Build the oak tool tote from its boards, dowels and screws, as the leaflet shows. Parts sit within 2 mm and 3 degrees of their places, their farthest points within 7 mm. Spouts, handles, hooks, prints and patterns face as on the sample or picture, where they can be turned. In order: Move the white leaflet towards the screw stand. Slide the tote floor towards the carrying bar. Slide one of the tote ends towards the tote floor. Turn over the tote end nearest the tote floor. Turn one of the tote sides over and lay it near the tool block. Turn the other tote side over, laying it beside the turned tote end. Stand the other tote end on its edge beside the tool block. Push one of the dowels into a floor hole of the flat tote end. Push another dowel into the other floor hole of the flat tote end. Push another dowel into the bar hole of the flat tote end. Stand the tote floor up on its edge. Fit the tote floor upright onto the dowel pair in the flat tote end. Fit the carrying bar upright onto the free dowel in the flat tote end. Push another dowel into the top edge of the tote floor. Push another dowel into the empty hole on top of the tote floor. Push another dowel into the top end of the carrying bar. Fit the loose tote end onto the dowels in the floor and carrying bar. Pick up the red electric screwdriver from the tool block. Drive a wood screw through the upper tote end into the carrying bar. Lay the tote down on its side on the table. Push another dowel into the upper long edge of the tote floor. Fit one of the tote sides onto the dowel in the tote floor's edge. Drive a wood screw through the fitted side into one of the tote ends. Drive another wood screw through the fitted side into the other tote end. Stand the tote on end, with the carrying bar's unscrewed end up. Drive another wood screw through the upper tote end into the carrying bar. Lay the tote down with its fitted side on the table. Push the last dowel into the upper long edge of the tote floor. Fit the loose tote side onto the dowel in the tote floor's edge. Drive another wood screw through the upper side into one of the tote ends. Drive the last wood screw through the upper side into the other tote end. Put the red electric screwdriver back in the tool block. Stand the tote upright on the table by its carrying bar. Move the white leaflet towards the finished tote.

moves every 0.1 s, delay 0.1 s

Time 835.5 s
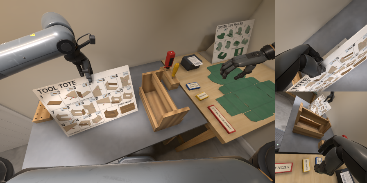C553 R618598345500600499403501524040t517519623i526575625m506575625r485575621e620531261 L443593334515587453528450418000t517460623i524447624m506447624r487448620e378548271 E497553

L500500499t501500500i500501500m500501500r500501500
L500500499t500501500i500499500m500499500r500499500
Lt500501499i500499499m500499499r500498500
Lt500501499i500498499m500498499r500497500
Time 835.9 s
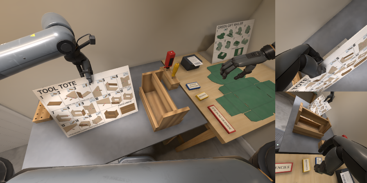C553 R618598345500600499403501524040t517519623i526575625m506575625r485575621e620531261 L443593334515587453528450418001t517463624i524445625m506446624r487447621e378548270 E497553

Lt500502500i500497500m500497500r500497500
Lt500508500i501491500m500490500r499491500
Lt500513501i501484500m500486501r499488500
Lt500516500i502479499m500484501r499484500
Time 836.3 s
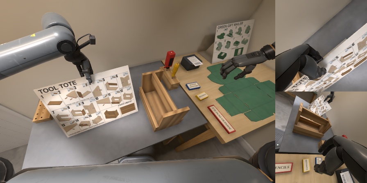C553 R618598345500600499403501524040t517519623i526575625m506575625r485575621e620531261 L443593334515587453528450418013t517468623i525438624m506438624r486440621e378548271 E497553

Lr499488500
Li500496500r499491500
Li500503501
Lr500499500
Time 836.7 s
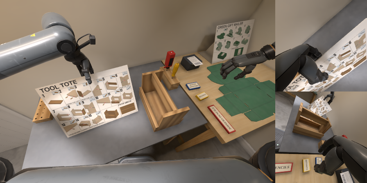C553 R618598345500600499403501524040t517519623i526575625m506575625r485575621e620531261 L443593334515587453528450418041t517481623i526422624m506425625r485424621e378548271 E497553

hold
hold
hold
Rt500494500i500505500m500506500r500505500 L498488506t500506501i501494500m500494500r500495500
Rt500490500i501510500m500510500r499510500 L496475512t500510501i501490500m500490500r499491500
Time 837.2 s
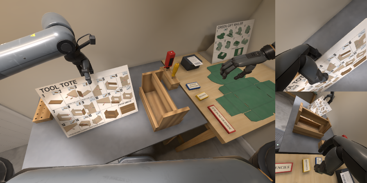C553 R618598345500600499403501524040t517519623i526575625m506575625r485576621e620531261 L443592334515587452528450418041t517482623i526425625m506425625r485424621e378548271 E497553

Rt500491500 L495464514
L497460512t500505500
L498464507r500498500
L499473502
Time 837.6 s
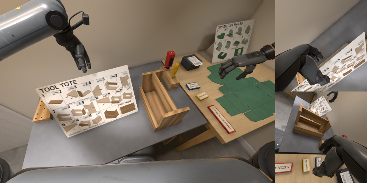C553 R618598345500600499403501524059t517509623i527585625m506584625r484585621e620531261 L441577339515587453528450418060t517491624i527415625m506415625r484416621e380545275 E497553

L500485499
hold
hold
hold
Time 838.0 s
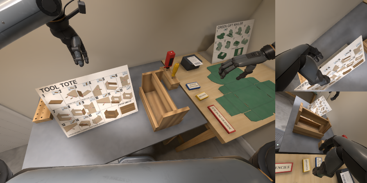C553 R618598345500600499403501524059t517509623i527585625m506584625r484585621e620531261 L441572339515587453528450418060t517492624i527415625m506415625r484415621e381543276 E497553

L500500500
hold
hold
hold
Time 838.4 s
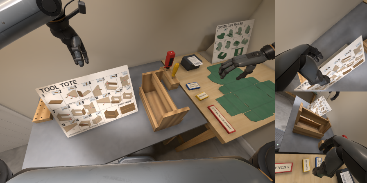C553 R618598345500600499403501524059t517509623i527585625m506584625r484585621e620531261 L441572339515587453528450418060t517492624i527415625m506415625r484415621e381543276 E497553

hold
hold
hold
hold
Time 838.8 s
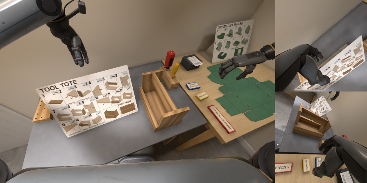C553 R618598345500600499403501524059t517509623i527585625m506584625r484585621e620531261 L441572339515587453528450418060t517492624i527415625m506415625r484415621e381543276 E497553

done
